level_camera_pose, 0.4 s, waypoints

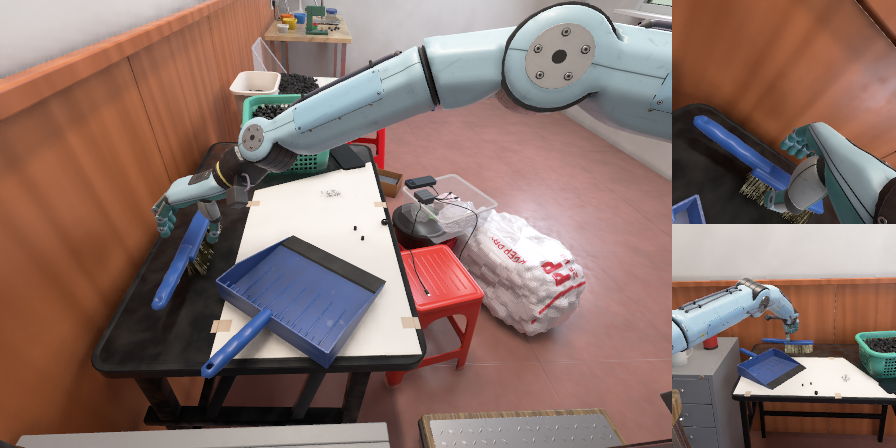R -258 402 445, -26 97 -1, -97 -26 -5, 63, tips 15 8 125, 21 86 126, 4 86 125, -12 86 122, -28 88 110. Camera 497, 3 64 77, 100 -4 0
R435601361474597499403474495063t500500500i500500500m500500500r500500500l500500500

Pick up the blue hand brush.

R433610361474596499404474496063m500501500r500501500
